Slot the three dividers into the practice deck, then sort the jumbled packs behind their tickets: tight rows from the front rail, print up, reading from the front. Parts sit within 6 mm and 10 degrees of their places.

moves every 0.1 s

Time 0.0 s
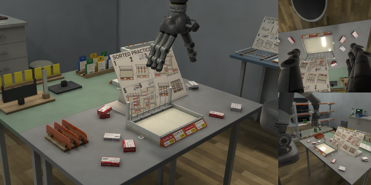C522 R530587550500600500417500444152t500408676i530590678m500590678r470590678e619487522

Rt500501500i500499500m500499500r500499500
R500501500t500509500i500491500m500491500r500491500
R500502500t500512500i500488500m500488500r500488500
R500502500t500511499i500489499m500489499r500489499
Rt500508499i500490499m500490499r500490499
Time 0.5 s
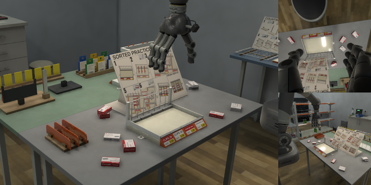C522 R530588550500600500417500444139t500417677i530580679m500580679r470580679e619487522

Rt500507500i500489500m500489500r500489500
Rt500506500i500488500m500488500r500488500
Rt500507500i500488500m500488500r500488500
Rt500507499i500488500m500488500r500488500
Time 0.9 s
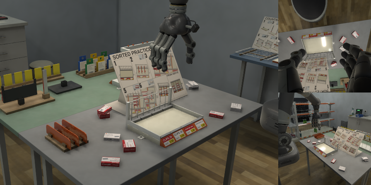C522 R530588550500600500417500444115t500426676i530565678m500565678r470565678e619487522

Rt500508499i500488500m500488500r500488500 B501500503
Rt500509499i500488500m500488500r500488500 B506500512
Rt500510500i500488500m500488500r500488500 B514500525
R499501500t500510500i500488500m500488500r500488500 B521501538
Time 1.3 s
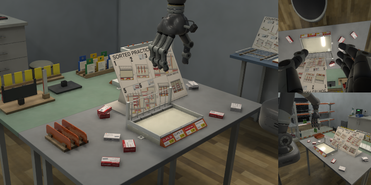C522 R526588548500600500419500441092t500435676i530550678m500550678r470550678e617487523

Rt500511500i500488500m500488500r500488500 B527501550
Rt500511500i500488500m500488500r500488500 B532502559
R499500499t500511500i500488500m500488500r500488500 B535502567
Rt500512500i500488500m500488500r500488500 B538502570
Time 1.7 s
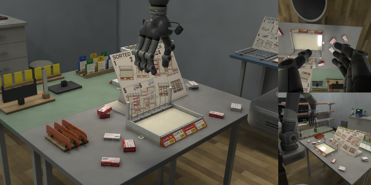C522 R510588535500600500431500428066t500447676i530536678m500536678r470536678e603487527

Rt500512500i500488500m500488500r500488500 B539503572
Rt500512500i500488500m500488500r500488500 B538503572
Rt500512500i500488500m500488500r500488500 B536502566
Rt500512500i500495500m500495500r500495500 B532502559
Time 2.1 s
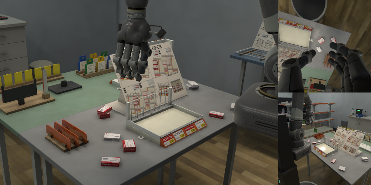C522 R493588516500600500448500415038t500460676i530522678m500522678r470522678e586487528

Rt500512500i500495500m500495500r500495500 B527502551
R501499500t500512500 B521501539
R501499501t500512500 B515501525
Rt500502499i500498499m500498499r500498499 B507501513
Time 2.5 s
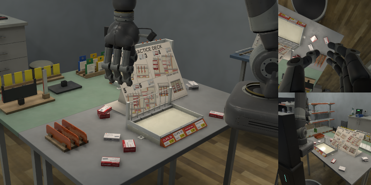C522 R485588504500600500459500409022t500472676i530518678m500518678r470518678e576487527

Rt500501500i500499500m500499500r500499500
R501499501t500501500
R500500501t500509498i500496499m500496499r500496499
Rt500515495i500493497m500493497r500493497
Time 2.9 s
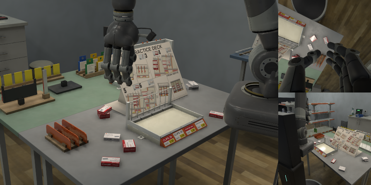C522 R485588503500600500460500408016t500477675i530516678m500516678r470516678e575487527

Rt500503500i500501500m500501500r500501500
Rt500500501i500501500m500501500r500501500
Rt500496503i500505502m500505502r500505502
hold
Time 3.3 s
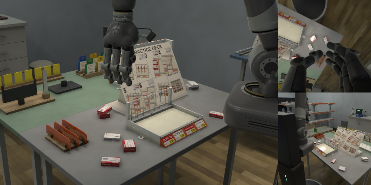C522 R485588503500600500460500408011t500481675i530516678m500516678r470516678e575487527

Ri500502501m500502501r500502501
B500500500
R495500503500501500500
R489500506500502500500
R476500513499504500500
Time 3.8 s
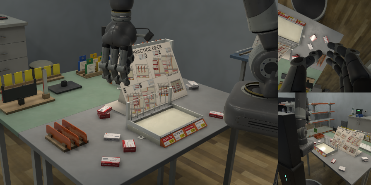C522 R482588504500600500458500409013t500481676i530517678m500517678r470517678e573488528

R464500520499507501500
R454506525499508501500
R449513527499509501500
R448524528498510501500
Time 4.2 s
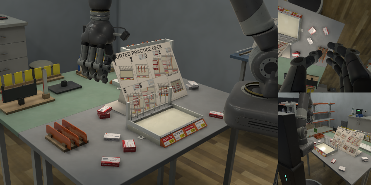C522 R463590514499600498448498415013t500481676i530517678m500517678r470517678e557496532

R448536529498510502500
R447546529499509502500
R447551528499509502500
R451552525499509502500
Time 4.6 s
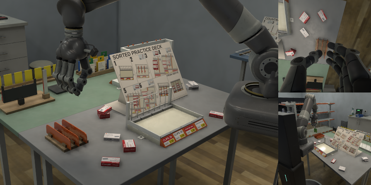C522 R440609526499600496436496423013t500481676i530517678m500517678r470517678e536514537

R456551524499508503500
R467551517500506503500
R480552511500504502500
R491549504
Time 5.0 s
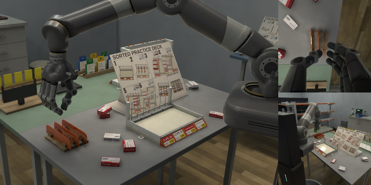C522 R425632534498600496429495430013t500481676i530517678m500517678r470517678e521534539

R497545501
R499534500500500502500
R500522499
R501510499
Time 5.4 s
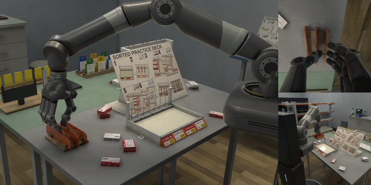C522 R424647534496600496429494430013t500481676i530517678m500517678r470517678e518541540

hold
R500500500
hold
hold
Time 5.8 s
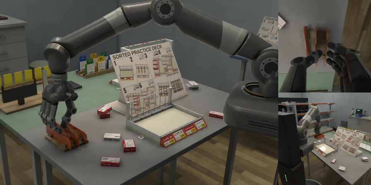C522 R424648534496600496429494430013t500481676i530517678m500517678r470517678e518541540

R498499500
R496500500
R496503501
R496507501
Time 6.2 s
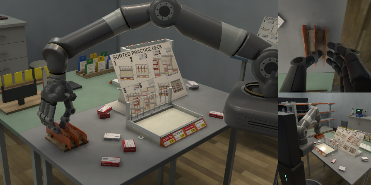C522 R423649534496600496429494430013t500481676i530517678m500517678r470517678e517543540

R497511501
R499515500
R500515500
R500511500t500502500i500498500m500498500r500498500
